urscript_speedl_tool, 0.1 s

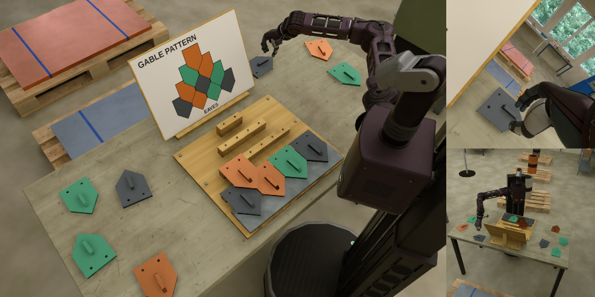R 163 953 1144, 0 100 -1, -65 1 76, 24, tips 12 21 105, 20 58 105, 5 58 105, -9 34 55, -18 33 50. Base. Camera 1055, -2 81 58, 100 2 0

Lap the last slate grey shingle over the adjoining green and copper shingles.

speedl(in_tool([-0.016, 0.102, 0.097, 0.00, 0.00, 0.00]), a=5)
rq_move(176)
set_thumb([0.000, 0.000, 0.000])
set_index([0.000, 0.000, 0.000])
set_middle([0.000, 0.000, 0.000])
set_ring([0.000, 0.000, 0.000])
set_little([0.000, 0.000, 0.000])
set_base([0.000, 0.000, 0.00])
